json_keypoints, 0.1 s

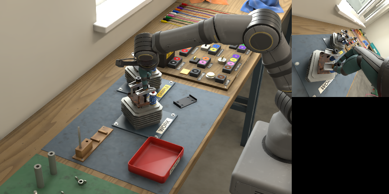R 521 25 158, -1 0 -100, 32 -95 0, 4, tips 13 27 104, 13 51 106, 5 36 59. Base. Camera 9 1082 887, 36 -75 -55, -90 -44 2
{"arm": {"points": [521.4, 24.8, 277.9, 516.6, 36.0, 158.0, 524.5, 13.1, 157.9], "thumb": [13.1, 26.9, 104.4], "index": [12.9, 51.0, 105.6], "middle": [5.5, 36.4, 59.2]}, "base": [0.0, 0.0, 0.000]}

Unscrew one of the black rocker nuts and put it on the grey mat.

{"arm": {"points": [520.0, 25.4, 278.7, 512.5, 31.7, 158.7, 527.9, 19.0, 158.8], "thumb": [14.1, 43.6, 98.5], "index": [15.9, 34.2, 99.0], "middle": [5.5, 36.3, 57.7]}, "base": [0.0, -0.1, 0.000]}
